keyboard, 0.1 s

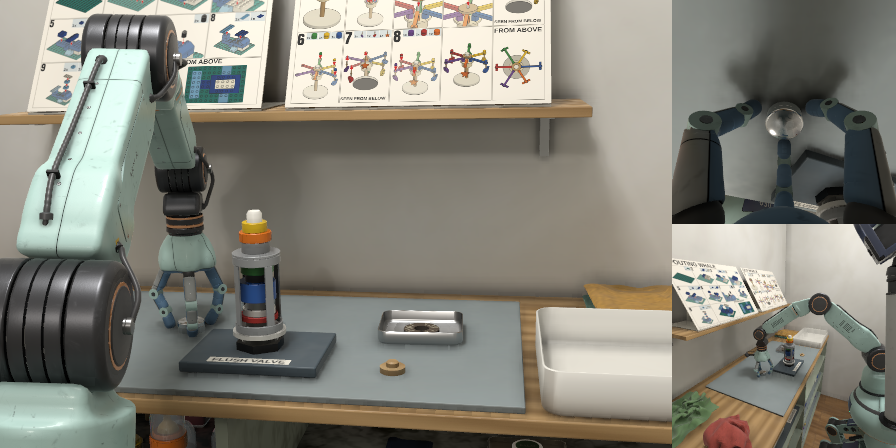R -250 424 1327, 0 100 -1, 95 0 -30, 58, tips 0 -37 147, 32 18 146, -32 19 146. Base. Camera 450, -1 20 98, 100 3 0

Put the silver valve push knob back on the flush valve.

> x6 thumb 0 6 0 index -4 -1 1 middle 3 -2 1
